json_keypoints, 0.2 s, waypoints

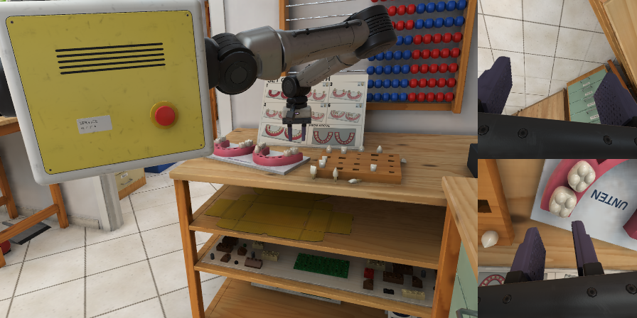R 331 -565 874, -1 0 -100, 51 86 0, 33. L 448 15 1140, 0 0 -100, 0 -100 0, 94. Base. Camera -673 18 1196, 89 -32 -32, -36 -93 -6
{"right": {"points": [332.1, -565.7, 993.6, 318.0, -587.9, 873.6, 344.7, -542.3, 873.6]}, "left": {"points": [448.5, 15.3, 1260.2, 448.5, -41.8, 1140.3, 448.4, 72.2, 1140.2]}, "base": [0.0, 0.0, 0.000]}

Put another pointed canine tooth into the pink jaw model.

{"right": {"points": [306.2, -630.9, 993.5, 291.3, -652.6, 873.5, 319.6, -607.9, 873.6]}, "left": {"points": [448.6, 15.4, 1260.3, 448.6, -41.7, 1140.3, 448.5, 72.3, 1140.3]}}
